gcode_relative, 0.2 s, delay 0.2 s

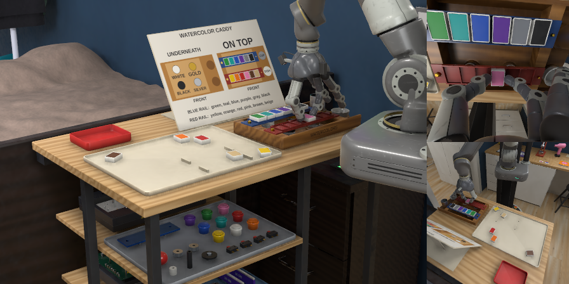R 449 -250 68, -1 -4 -100, -26 -97 4, 26, tips 0 -26 176, 30 118 163, 0 24 178, -30 113 166. Camera -444 1458 639, 55 -77 -33, -82 -58 -1

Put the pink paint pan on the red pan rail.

G91 G1 X0.0 Y0.0 Z0.5 A0.0 B0.0 C0.0 S24.5
M100 (thumb) 0.0 -2.9 0.4
M100 (middle) 0.0 3.3 0.9
